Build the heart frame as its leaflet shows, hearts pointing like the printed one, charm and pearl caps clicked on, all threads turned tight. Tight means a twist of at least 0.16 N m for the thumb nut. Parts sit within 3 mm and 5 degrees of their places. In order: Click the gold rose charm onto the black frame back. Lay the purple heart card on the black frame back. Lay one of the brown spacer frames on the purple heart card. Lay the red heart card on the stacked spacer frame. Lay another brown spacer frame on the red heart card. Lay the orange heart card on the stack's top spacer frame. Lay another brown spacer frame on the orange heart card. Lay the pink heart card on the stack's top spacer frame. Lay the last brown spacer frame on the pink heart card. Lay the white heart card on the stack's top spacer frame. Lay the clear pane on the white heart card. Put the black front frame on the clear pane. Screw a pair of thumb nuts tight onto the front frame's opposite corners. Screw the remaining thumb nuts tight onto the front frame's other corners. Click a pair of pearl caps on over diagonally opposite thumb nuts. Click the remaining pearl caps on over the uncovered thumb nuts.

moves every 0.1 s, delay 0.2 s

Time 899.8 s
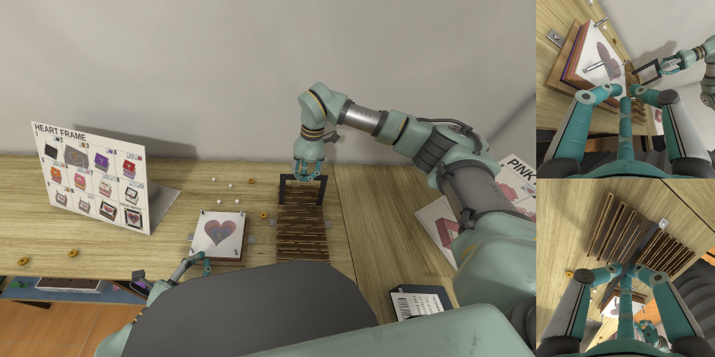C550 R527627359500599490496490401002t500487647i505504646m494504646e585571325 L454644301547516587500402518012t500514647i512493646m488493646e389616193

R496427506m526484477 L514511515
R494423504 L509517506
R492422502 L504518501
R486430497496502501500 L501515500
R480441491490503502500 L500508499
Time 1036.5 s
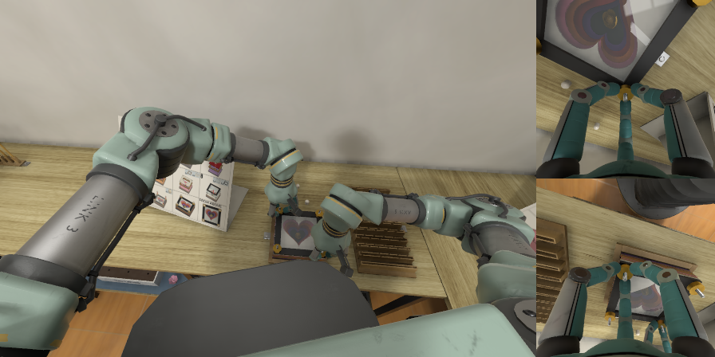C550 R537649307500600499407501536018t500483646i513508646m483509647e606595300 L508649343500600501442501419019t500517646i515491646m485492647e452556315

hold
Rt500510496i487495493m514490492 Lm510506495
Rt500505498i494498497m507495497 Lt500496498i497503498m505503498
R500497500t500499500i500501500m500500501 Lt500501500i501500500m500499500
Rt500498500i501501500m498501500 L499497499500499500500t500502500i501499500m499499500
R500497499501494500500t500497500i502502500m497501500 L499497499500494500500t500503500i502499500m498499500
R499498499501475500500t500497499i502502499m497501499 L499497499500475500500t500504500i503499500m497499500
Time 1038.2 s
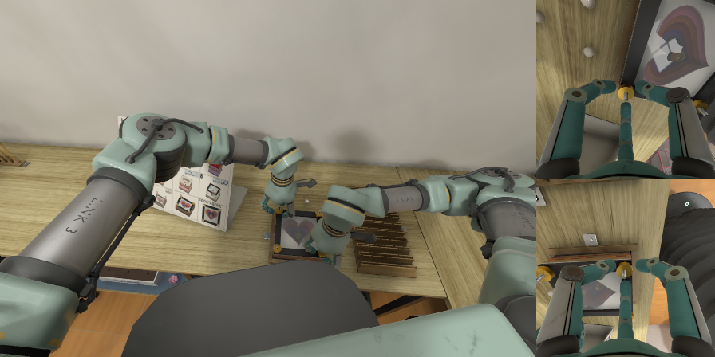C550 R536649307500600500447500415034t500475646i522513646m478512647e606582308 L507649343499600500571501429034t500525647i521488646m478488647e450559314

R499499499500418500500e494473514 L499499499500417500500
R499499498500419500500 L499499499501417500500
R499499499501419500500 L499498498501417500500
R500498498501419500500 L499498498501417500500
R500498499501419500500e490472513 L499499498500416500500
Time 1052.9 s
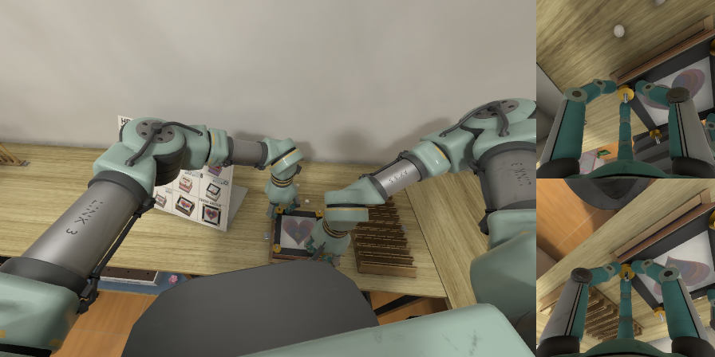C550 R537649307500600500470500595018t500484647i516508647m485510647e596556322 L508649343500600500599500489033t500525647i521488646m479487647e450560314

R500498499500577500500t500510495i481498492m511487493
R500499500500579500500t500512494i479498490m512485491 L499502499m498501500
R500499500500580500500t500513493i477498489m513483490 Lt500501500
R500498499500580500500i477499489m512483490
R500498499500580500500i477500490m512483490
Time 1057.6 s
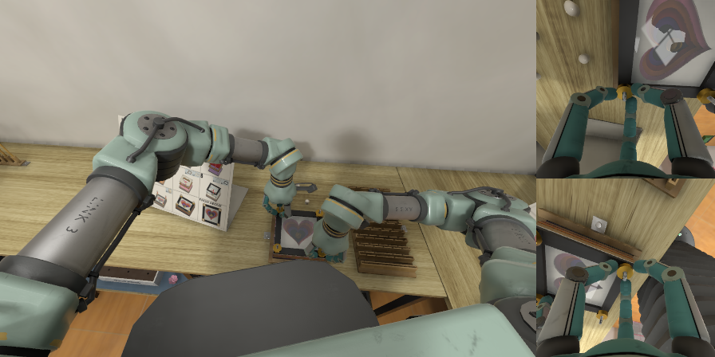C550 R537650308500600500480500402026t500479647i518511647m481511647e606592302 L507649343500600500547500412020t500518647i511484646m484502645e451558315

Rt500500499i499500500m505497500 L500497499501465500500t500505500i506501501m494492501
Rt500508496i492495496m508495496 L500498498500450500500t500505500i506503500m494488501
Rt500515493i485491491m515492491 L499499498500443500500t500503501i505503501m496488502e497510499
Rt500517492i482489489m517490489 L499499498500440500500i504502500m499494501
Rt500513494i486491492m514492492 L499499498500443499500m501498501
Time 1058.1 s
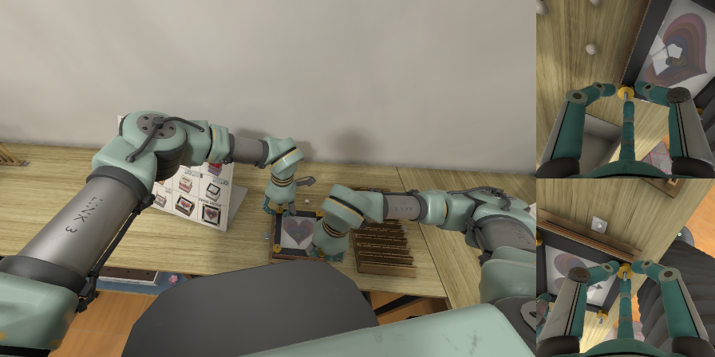C550 R537650308500600500480500402019t500482647i515509647m485509647e606592302 L508649343500600500574500433032t500525646i518485646m478492646e451558315

L499502498500457500500i501501500
R499498498500503500500t500513494m514491492 L499504499
R499499499500518500500e501497502 L499504499500489500500
R499499499500536500500
R500499499500550500500t500515494i484490491m515490491e500499501
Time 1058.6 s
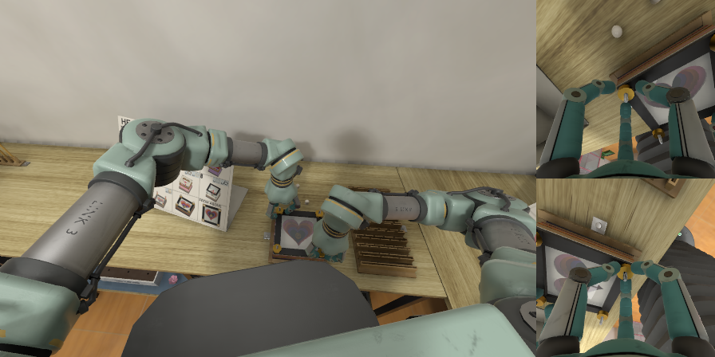C550 R537650308500600500478500402018t500483647i515509646m486509647e606592302 L508650343500600500599500486034t500525647i521487646m478487647e450561314

R500499499500558500500t500515493m514488490e501499500
R500498498500560500500t500517492i480492489m514485489e501498501
R500499498499559500500i478494488m513481489e501499500 Lm500502499
R500498498500544501500i477496489m512479489
Ri480500491m512476488 Lm500503499
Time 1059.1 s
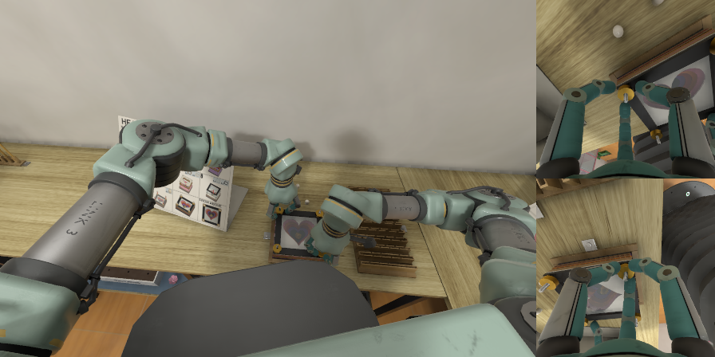C550 R537650308500600500423501436018t500483647i516503645m489515646e606592303 L508650343500600500599499488034t500525646i521487646m478486647e450561314

R499498500500512500500t500517491i480502491m512475488
Ri479504491m511475488
Rm511474487
Ri478505491m511473487 Lm500504499
Rt500513494i483501493m511481490 L499501499t500498500i498502500m499502500
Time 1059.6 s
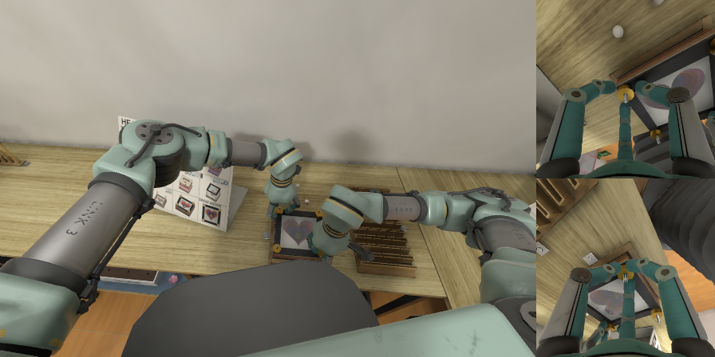C550 R537650308500600500408500461016t500484646i515501645m488514646e606592302 L507650343501600500599499488034t500525646i521487646m478486647e449561315

Rt500504498i494501498m504494497 L499500499t500495498i493505497m507506497
R499497499t500499500i501500500m500501500 L499498499t500488495i486509493m515510493
R499496499t500498500i501501500m499502500 L499497499t500485493i482510490m520513489
R499493500t500497500i502502500m497501500 L500492498t500489495i487507493m515511491
R498477503t500497500i502503500m497501500 L498477497t500490496i488508494m510507495
R498461509500499500500m498501500 L494460495i490507495m509506496
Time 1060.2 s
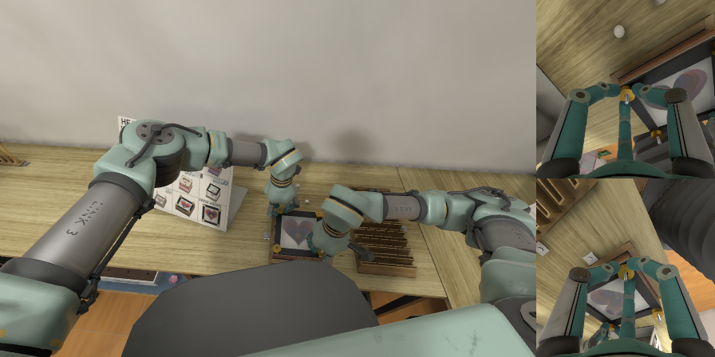C550 R537650307500600500408500462021t500482647i518501646m487515646e606592302 L507650343500600500599500488019t500519644i514491643m486490643e450561314

R495462527t500498500i500502500m499500500 L480450491t500491497i491506496
R492474546i500504500m498498500 L464448486t500492497i494504497m508504497
R489489562500499500500i500506501m498497500 L450457479t500509504i511493506m490495505
R488498571500499500500i500506501m497497500 L442464476t500511505
R489501569m498497500 L443471475
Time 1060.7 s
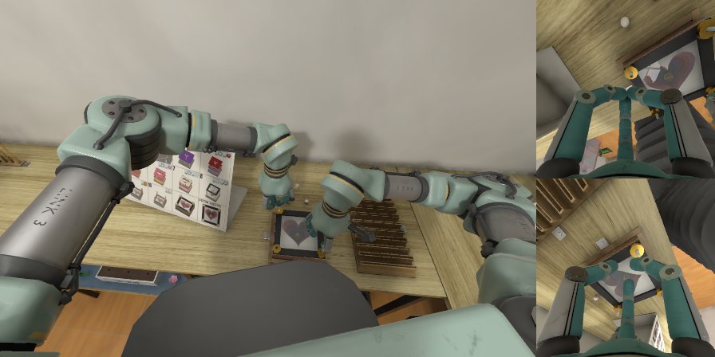C550 R535640317500600500408500461026t500479647i519505645m484515646e604586307 L501636340500600500599500488003t500511642i507497641m492495641e443551315

R493501549501499500500 L459480481
Ri500501500
Ri500501500 L491495494
R500499502
hold
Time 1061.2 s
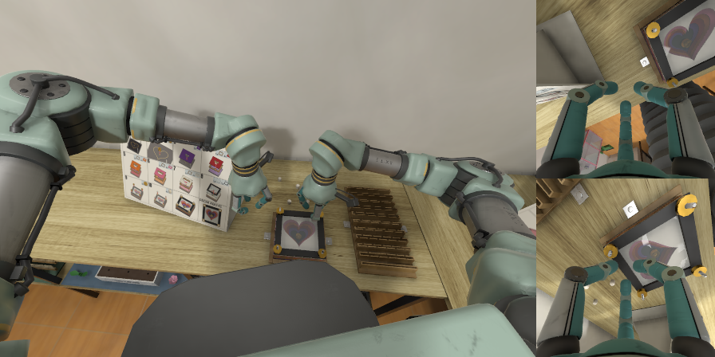C550 R533640337500600500408500460027t500479647i519510646m481511646e599583313 L486627333500600500599500488027t500522647i518489647m481489646e424541312

hold
hold
R497496516
R494495534500499500500
R492497553
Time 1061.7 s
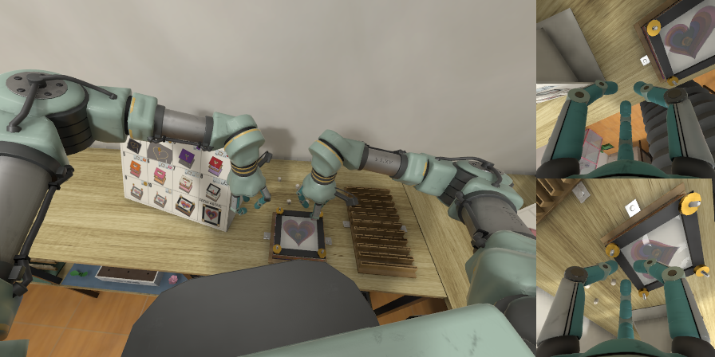C550 R533640337500600500408500460027t500479647i519511646m481511646e598583313 L485627333500600500599500488027t500522647i519489647m481489646e423541312

R490501562
R489505567500499500500
R489508567
R490512568501499500500
R491515563
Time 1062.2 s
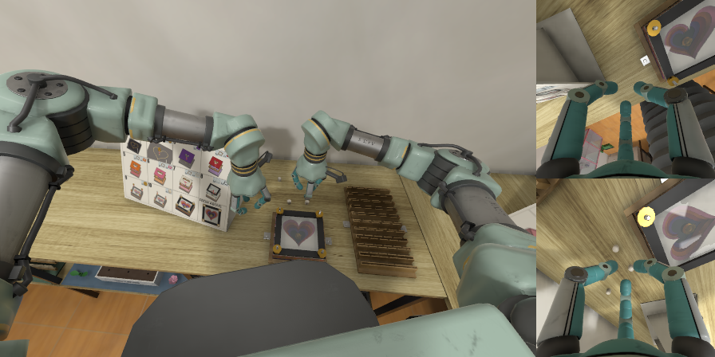C550 R530641358500600499409500459027t500479647i519511646m481511646e590581319 L485627333500600500599500488027t500522647i519489647m481489646e423541312

R493512546
R496508526
hold
hold
hold
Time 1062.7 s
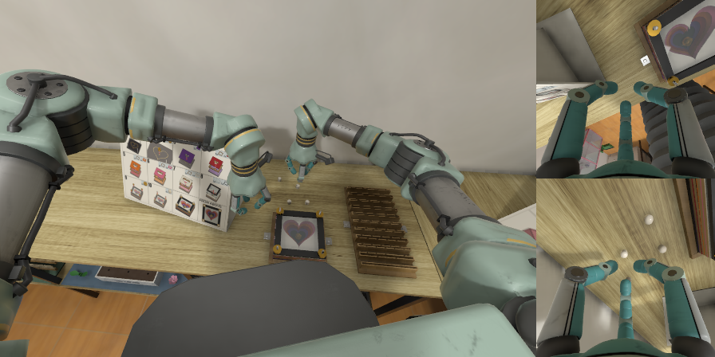C550 R527646377500600499409500458027t500479647i519511646m481511646e575580325 L485627333500600500599500488027t500522647i519489647m481489646e424541312

hold
R500513498
R500526498
R501537498
R500537498
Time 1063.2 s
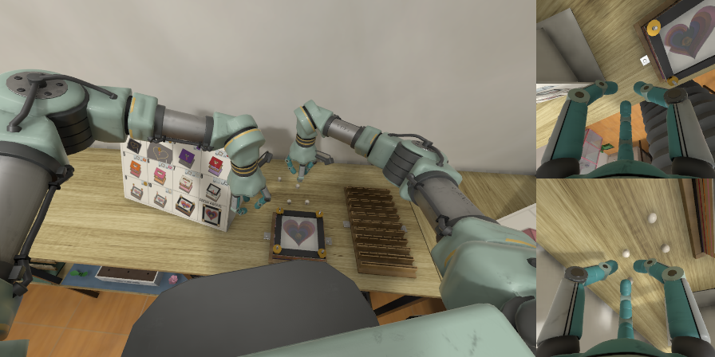C550 R527647378500600500409500458027t500479647i519511646m481511646e574581325 L485627333500600500599500488027t500522647i519489647m481489646e423541312

R500531498
R500523498
R500514498
hold
hold
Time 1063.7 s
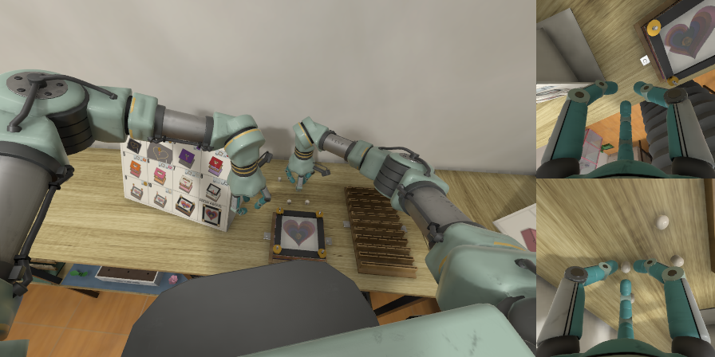C550 R527660378500600500409500458027t500479647i519511646m481511646e571587323 L485627333500600500599500488027t500522647i519489647m481489646e423541312

hold
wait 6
Rt500505500i496498500m503498500
hold
Rt500505500i496498500m504498500
Rt500505500i496498500m504498500
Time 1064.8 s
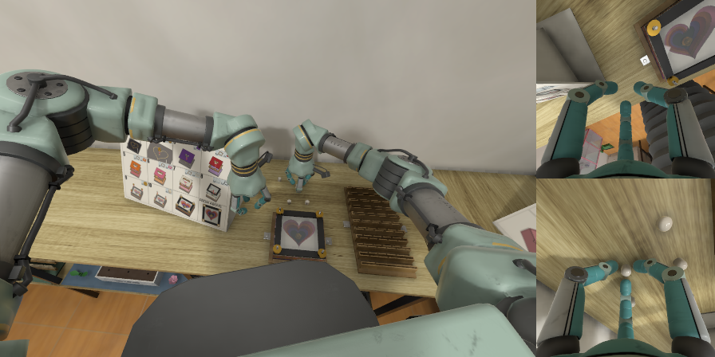C550 R528662378500600500409500458026t500480647i518510646m482511646e571589323 L485627333500600500599500488027t500522647i519489647m481489646e424541312

Rt500505500i496498500m504498500
Rt500505500i496498500m504498500
Rt500505500i496498500m504498500
Rt500503500i496497500m504497500
Rt500503498i496498498m503498498
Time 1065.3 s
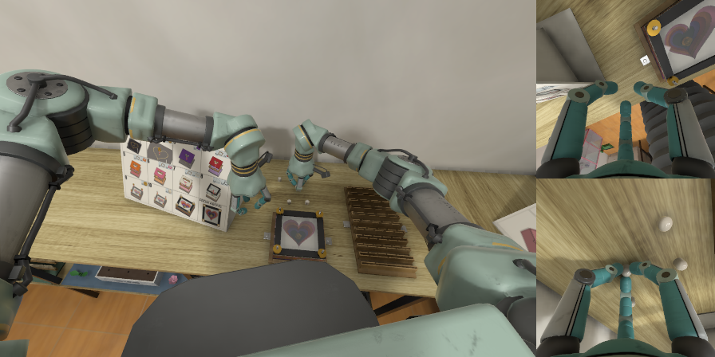C550 R528662378500600500409500458012t500488647i512507647m487508646e571589323 L485627333500600500599500488027t500522647i519489647m481489646e424541312

Rt500506496i492495495m507495495
Ri492495494m508495495
hold
Ri493496496m508496496
hold
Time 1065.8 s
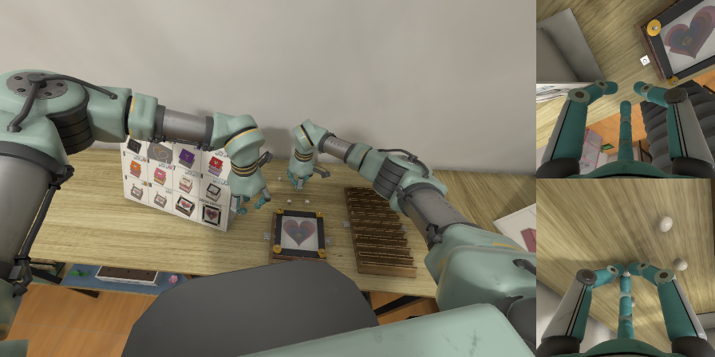C550 R528662378500600500409500458008t500489646i511506646m488507646e571589323 L485627333500600500599500488027t500522647i519489647m481489646e424541312

hold
R500479498 L499511498500513500500
R500461498 L499522499500523500500
R500445499 L499523498500523500500
R499440498 L500515499501516499500
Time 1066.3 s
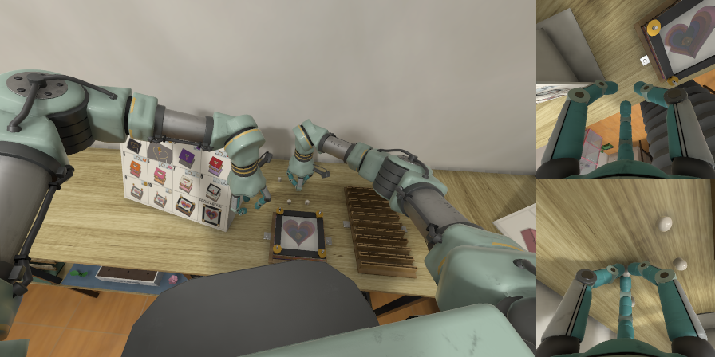C550 R528661377500600500409500458008t500490646i511506646m488507646e571588323 L485627333500600500599500486027t500522647i519489647m481489646e424541312

R499438498
R499440498
R500455498
R500473498 L499499498500500500500
hold
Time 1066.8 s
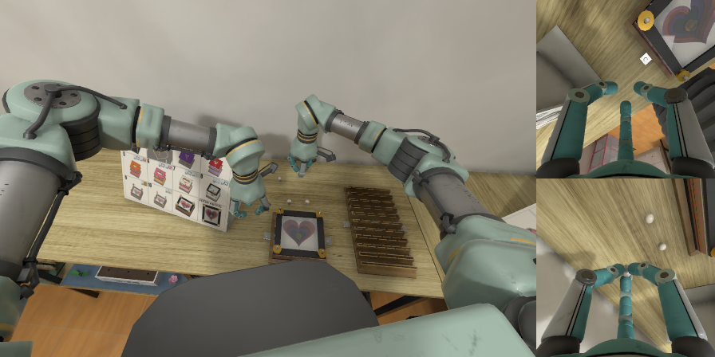C550 R527640378500600501409500458008t500490646i511506646m488507646e576577326 L485634333500600500594500466027t500522647i519489647m481489646e424545312

hold
L499498499
hold
B500500499
B502499490
B504498473
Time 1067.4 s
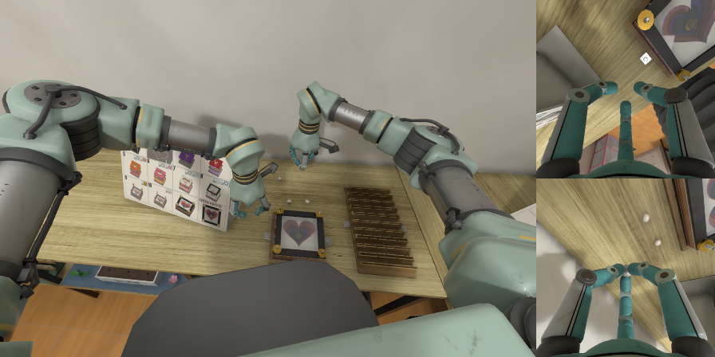C550 R528634378500600500409500458008t500490646i511506646m488507646e577573327 L485634333500600500594500466027t500522647i519489647m481489646e424544312

B507497455
B509497442
B510496437
B509496439
B508497449
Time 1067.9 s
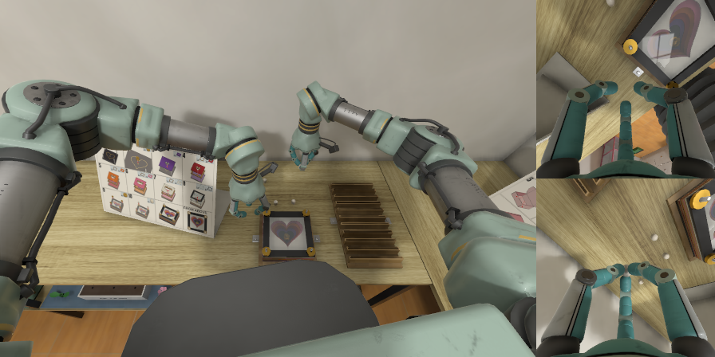C550 R528633378500600500409500458008t500490646i511506646m488507646e577573327 L485633333501600500594499466027t500522647i519489647m481489646e425545313

B506498464
hold
hold
hold
hold
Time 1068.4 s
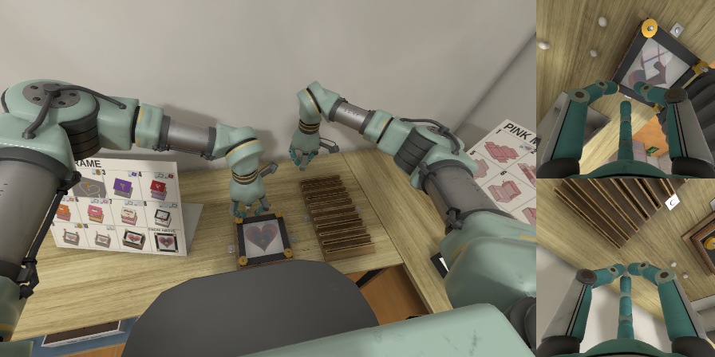C550 R527634377500600500409500458008t500490646i511506646m488507646e577573326 L485634333500600500594500466027t500522647i519489647m481489646e423544312

hold
hold
L497505514
L494511529
Ri493497497m508497496 L491517541
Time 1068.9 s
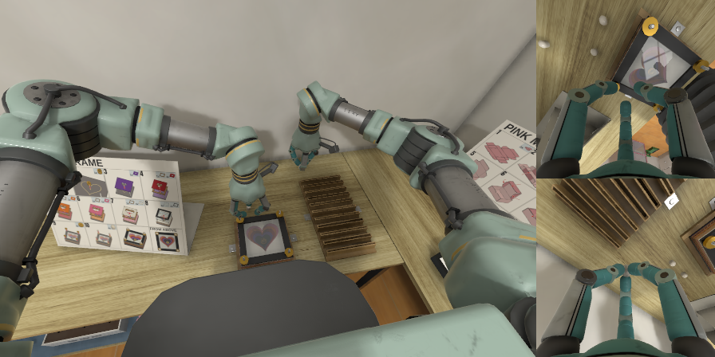C550 R528633378500600500409500458008t500490646i511506646m488507646e577573327 L485634333500600500594500466027t500522647i519489647m481489646e424544312

L490520544
L490525542
L491528537
L493523526
hold
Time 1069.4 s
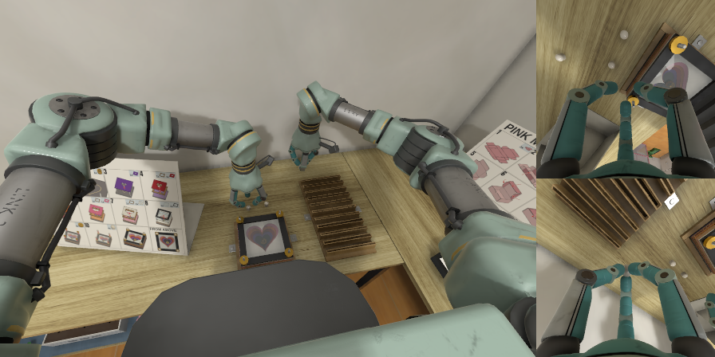C550 R528634378500600500409500458008t500490646i511506646m489507646e577573327 L483640347500600500594499466027t500522647i519489647m481489646e428550313

hold
hold
hold
Ri492497496m508495496
L499501499
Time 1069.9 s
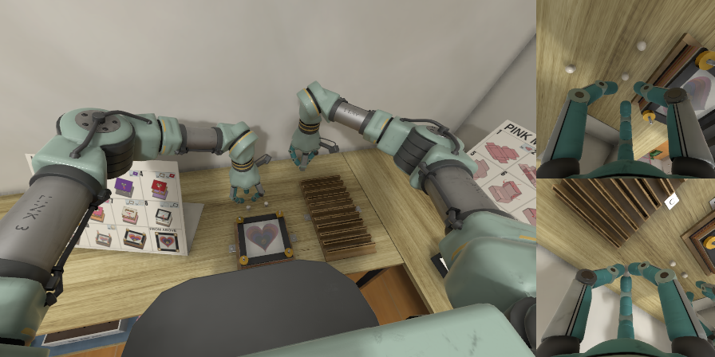C550 R528633377500600500409500458008t500490646i511506646m489507646e577573327 L481646353500600500594500466027t500522647i519489647m481489646e431556314

L499513499
L499527499
L499536498
L499537498
L500531498
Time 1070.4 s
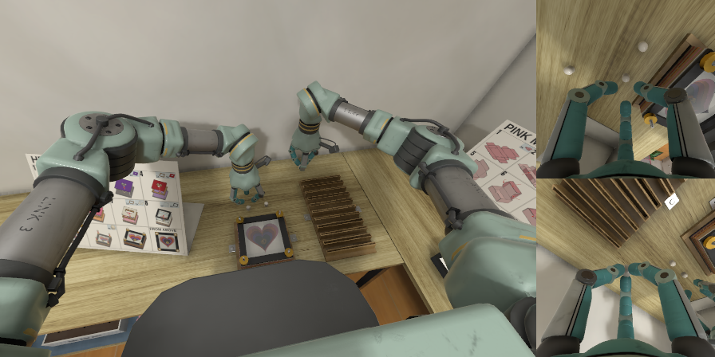C550 R528633378500600500409500458008t500490646i511507646m489507646e577573327 L481649354500600500594500466027t500522647i519489647m481489646e431558314

L499523498
L499514499
hold
hold
hold
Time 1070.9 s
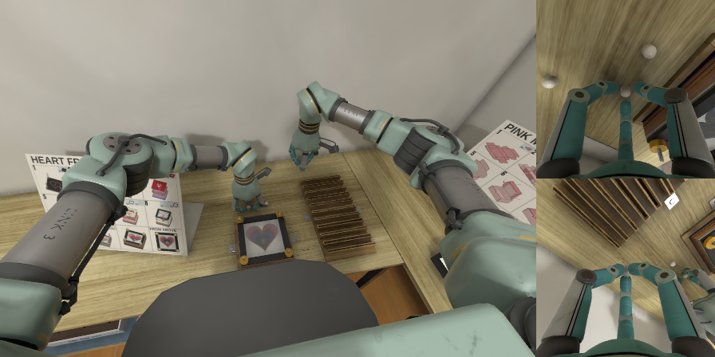C550 R528634377500600500409500458008t500490646i511507646m489507646e577573327 L481661353500600500594500466027t500522647i519489647m481489646e434567313

hold
hold
Lt500495500i496503500m504502500
hold
Lt500495500i495503500m504502500
Lt500495500i495503500m504502500
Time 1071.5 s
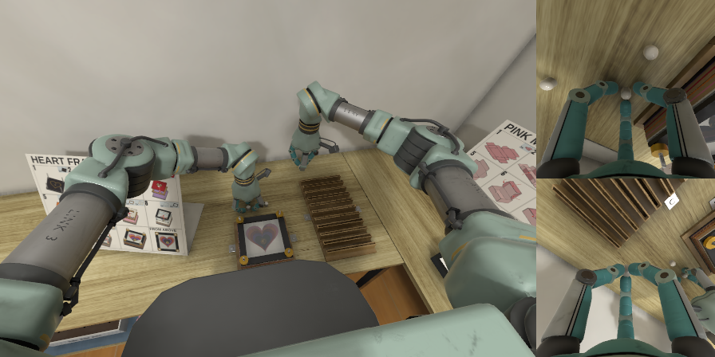C550 R528633377500600500409500458008t500490646i511507646m489507646e577573327 L481662354500600500594500466024t500520647i517490647m483490646e434568313

Lt500495500i495502500m504502500
Lt500495500i495503500m504502500
Lt500499500i497502500m500501500
Rt500504498i492496496m509497495 Lt500497498i495503497m504503498
Lt500494496i491505494m509505495
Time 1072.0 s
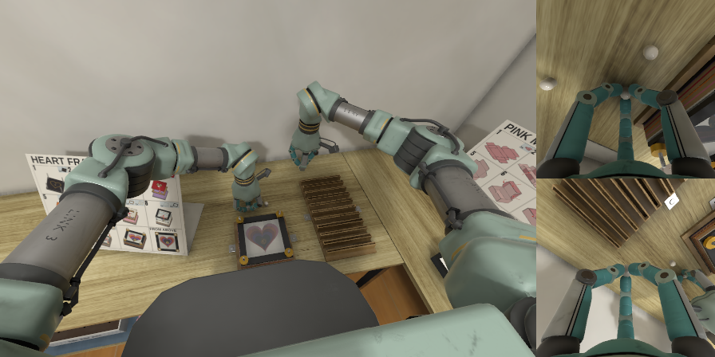C550 R528633377500600500409500458008t500490646i511507646m489507646e577573327 L481662354500600500594500466012t500513647i512493648m487492647e434568313

Lt500495497i494503496m507503496
Li495503497
hold
hold
R499477498500498500500m507496496 L500480493500503501500
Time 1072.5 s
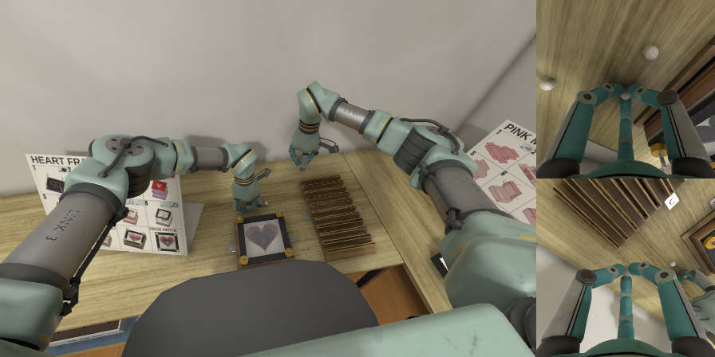C550 R528634377500600500409500458008t500490646i511506646m489507646e577573327 L481662354500600500594500466011t500513646i511494647m487493646e434568313

R498458496500496500500 L500462486500506501500i494503497
R494442489500494500500 L500451472500509500500m506504497
R490443478500494500500 L500452458500510500500
R482457463500494500500 L500459447500511500500t500495498i493504496m507504497
R475473450500494500500 L500465441500510500500t500494498i492505496
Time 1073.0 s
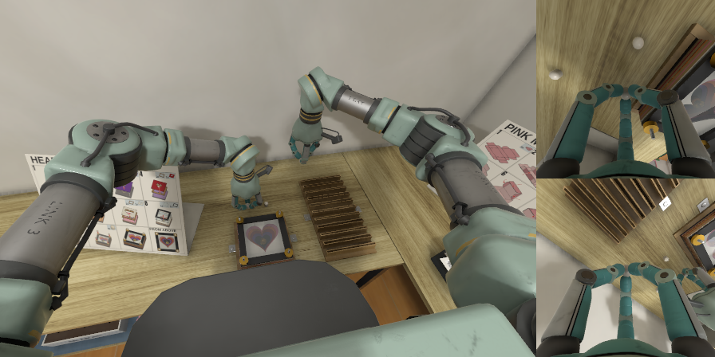C550 R527622376500600500411500455008t500490646i511506646m489507646e578567327 L481652349500600500592500460011t500513646i511494647m487493646e431561313

R471487442500493499500 L500471437499507500500m508504496
R469495439500493499500 L501476435499504500500t500494497
R469500437499493500500 L500479434
R469505438499493500500 L501481433
R473518446499494500500 L500481433
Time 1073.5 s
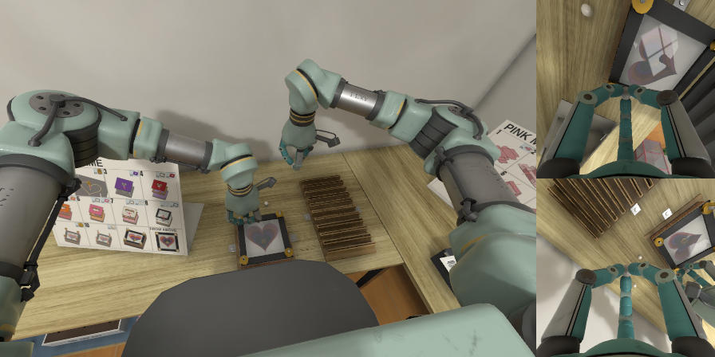C550 R517614358500600501415501447008t500490646i511506646m489507646e581563328 L482640327500600501587500451010t500513646i511494647m487493646e422548312

R479534457499494500500 L501482436
R486550472499494500500 L500487452
R493556485499494500500
R497544494 L500496488
R499527497500497500500
